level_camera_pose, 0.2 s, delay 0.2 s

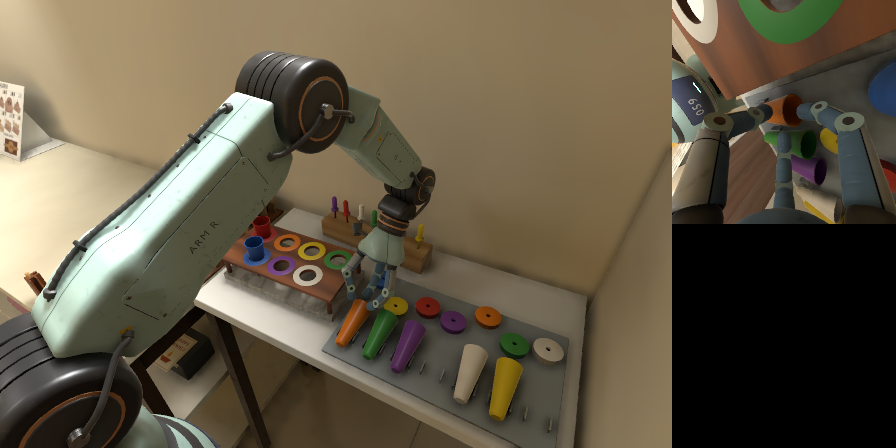R 25 589 538, -38 85 -37, 92 40 -2, 33, tips 0 -23 147, 22 13 146, -21 13 146. Base. Camera 644, -3 60 80, 100 5 0
R506647385462585463592540498033t500500500i500500500m500500500 B500500500

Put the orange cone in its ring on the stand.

R504649381462585464592540498021t500508500i494497500m504497500
